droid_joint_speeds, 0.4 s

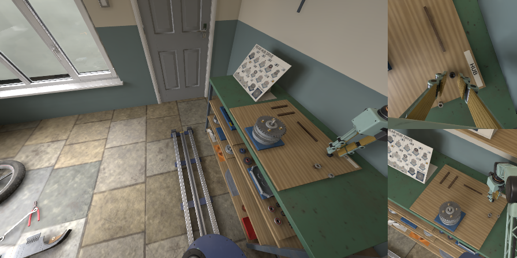R joints -8 40 98 0 42 -27, 819 112 67, 0 0 -100, 58 -82 0, 37. Torso joints 42. Camera 25 272 647, 38 52 -77, 81 -59 0

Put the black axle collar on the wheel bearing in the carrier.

[0.00, 0.03, 0.02, 0.00, -0.05, 0.00, 0.79, 0.000]
